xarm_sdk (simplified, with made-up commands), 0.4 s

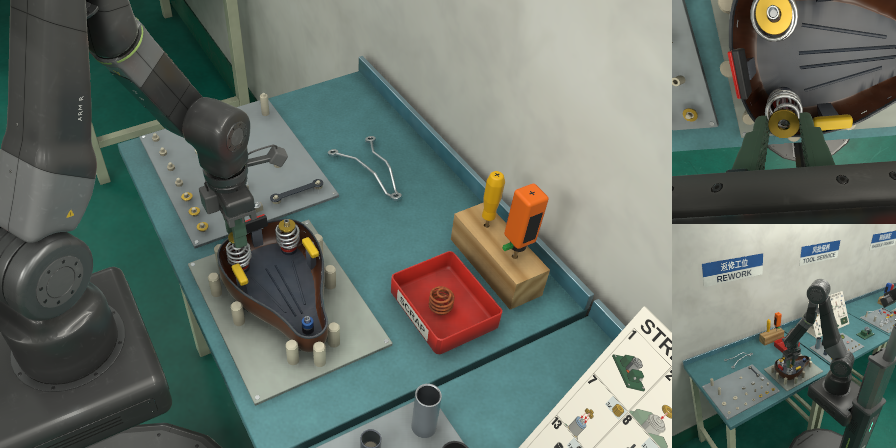R 365 96 119, 0 0 -100, 0 -100 0, 29. Base. Camera 145 -737 1002, 31 63 -72, 89 -45 -1
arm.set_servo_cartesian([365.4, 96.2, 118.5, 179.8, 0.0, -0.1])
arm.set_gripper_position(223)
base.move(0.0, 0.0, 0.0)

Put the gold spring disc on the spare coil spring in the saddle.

arm.set_servo_cartesian([365.4, 96.2, 102.2, 179.9, -0.1, -0.1])
arm.set_gripper_position(163)
base.move(-0.2, -0.2, 0.0)
